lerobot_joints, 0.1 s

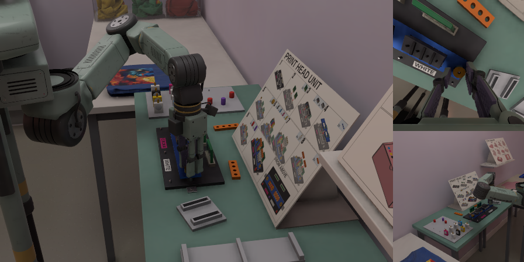R joints -50 107 73 136 66 89 -105, 513 -119 54, 0 0 -100, 28 -96 0, 32. Torso joints 618. Base. Camera 182 -994 644, 33 82 -47, 93 -38 -1
{"j1.pos": -50.3, "j2.pos": 107.2, "j3.pos": 73.1, "j4.pos": 136.2, "j5.pos": 66.1, "j6.pos": 88.8, "j7.pos": -104.5, "grip.pos": 27, "t1.pos": 617.9, "forward.pos": 0.0, "left.pos": 0.0, "turn_left.pos": 0.0}

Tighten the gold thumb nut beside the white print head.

{"j1.pos": -48.8, "j2.pos": 102.7, "j3.pos": 71.3, "j4.pos": 136.2, "j5.pos": 67.9, "j6.pos": 93.2, "j7.pos": -79.5, "grip.pos": 15, "t1.pos": 617.4, "forward.pos": -0.2, "left.pos": 0.1, "turn_left.pos": 0.0}
